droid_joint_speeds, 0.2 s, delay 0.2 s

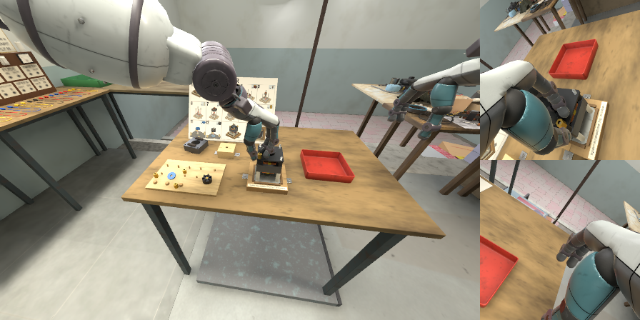R joints -12 105 64 108 83 -71 37, 727 -449 219, -1 0 -100, 100 -5 -1, 90, tips 22 3 153, 34 113 155, 9 113 154. L joints 167 34 -125 119 98 -33 30, 661 -22 141, -1 0 -100, -63 78 0, 16, tips 21 -40 153, 34 -76 154, 9 -76 154. Torso joints 277. Base. Head 4 38. Camera 265 6 418, 79 6 -61, 7 -100 0

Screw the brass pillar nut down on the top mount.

[0.01, -0.01, 0.00, 0.00, 0.01, 0.00, -0.01, 0.24, 0.000, 0.000, 0.000, 0.000, 0.000, 0.000, 0.000, 0.000, 0.000, -0.26, -0.07, 0.45, 0.12, -0.59, -1.07, 1.58, 0.87, 0.000, 0.000, 0.000, 0.000, 0.000, 0.000, 0.000, 0.000, 0.000, -0.003, 0.000, 0.000, 0.00, 0.00, 0.00]
